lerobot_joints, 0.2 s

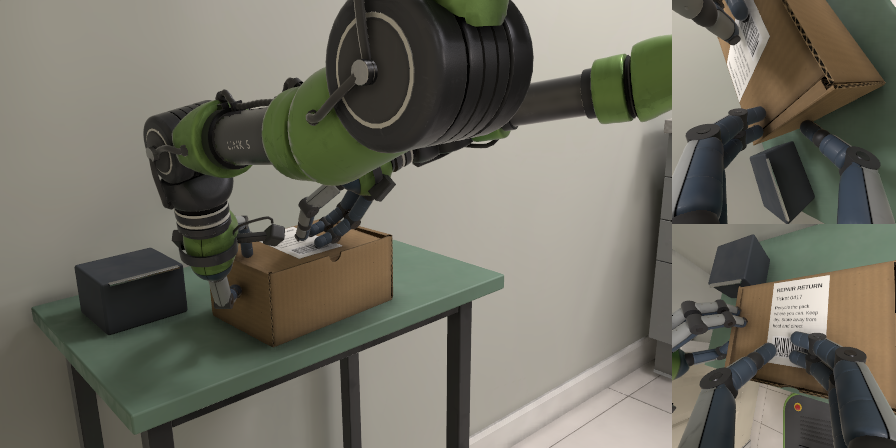R joints -11 -17 96 71 -53 56, 457 -35 122, 57 31 -76, 8 -94 -33, 14, tips 0 -17 145, 12 16 146, -12 12 146. L joints -8 -4 87 9 -74 -47, 500 68 87, 47 -63 -61, -36 49 -79, 38, tips 0 27 145, 12 -28 146, -12 -30 146. Torso joints 776. Base. Camera -166 586 387, 65 -70 -28, -74 -67 -4
{"right_j1.pos": -11.0, "right_j2.pos": -16.6, "right_j3.pos": 96.0, "right_j4.pos": 70.7, "right_j5.pos": -52.9, "right_j6.pos": 55.7, "right_grip.pos": 11, "right_thumb_x.pos": 0.0, "right_thumb_y.pos": -17.2, "right_thumb_z.pos": 145.4, "right_index_x.pos": 11.5, "right_index_y.pos": 15.7, "right_index_z.pos": 146.4, "right_middle_x.pos": -11.5, "right_middle_y.pos": 12.4, "right_middle_z.pos": 146.3, "left_j1.pos": -7.8, "left_j2.pos": -4.3, "left_j3.pos": 86.9, "left_j4.pos": 9.0, "left_j5.pos": -74.1, "left_j6.pos": -47.5, "left_grip.pos": 30, "left_thumb_x.pos": 0.0, "left_thumb_y.pos": 26.6, "left_thumb_z.pos": 144.7, "left_index_x.pos": 11.5, "left_index_y.pos": -27.7, "left_index_z.pos": 146.2, "left_middle_x.pos": -11.5, "left_middle_y.pos": -30.1, "left_middle_z.pos": 146.1, "t1.pos": 776.1, "forward.pos": 0.0, "left.pos": 0.0, "turn_left.pos": 0.0}

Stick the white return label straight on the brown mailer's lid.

{"right_j1.pos": -7.4, "right_j2.pos": -17.8, "right_j3.pos": 95.6, "right_j4.pos": 73.8, "right_j5.pos": -55.3, "right_j6.pos": 49.9, "right_grip.pos": 16, "right_thumb_x.pos": 0.0, "right_thumb_y.pos": -17.2, "right_thumb_z.pos": 145.4, "right_index_x.pos": 11.5, "right_index_y.pos": 15.3, "right_index_z.pos": 146.7, "right_middle_x.pos": -11.5, "right_middle_y.pos": 24.4, "right_middle_z.pos": 149.3, "left_j1.pos": -7.9, "left_j2.pos": -4.1, "left_j3.pos": 86.5, "left_j4.pos": 9.1, "left_j5.pos": -74.2, "left_j6.pos": -47.2, "left_grip.pos": 19, "left_thumb_x.pos": 0.0, "left_thumb_y.pos": 23.1, "left_thumb_z.pos": 144.1, "left_index_x.pos": 11.5, "left_index_y.pos": -23.4, "left_index_z.pos": 145.5, "left_middle_x.pos": -11.5, "left_middle_y.pos": -24.8, "left_middle_z.pos": 145.3, "t1.pos": 775.8, "forward.pos": -0.1, "left.pos": -0.1, "turn_left.pos": 0.0}
